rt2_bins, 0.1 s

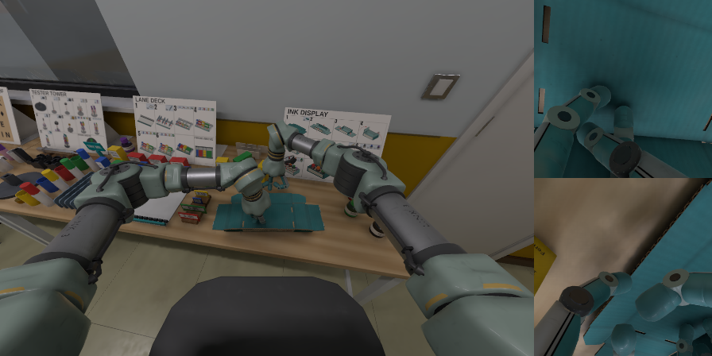R 605 -11 876, -9 12 -99, -100 -1 9, 10, tips 0 0 147, 17 10 109, -16 10 109. L 472 21 868, 13 -15 -98, 69 -70 20, 30, tips 0 -34 130, 13 -14 154, -14 -7 155. Base. Head 0 44. Camera 105 1 1413, 72 0 -69, 0 -100 0

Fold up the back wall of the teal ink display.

0 128 128 128 128 128 128 237 128 128 128 128 128 128 128 128 128 128 128 128 128 128 128 190 128 128 128 128 128 128 128 128 128 128 128 128 128 128
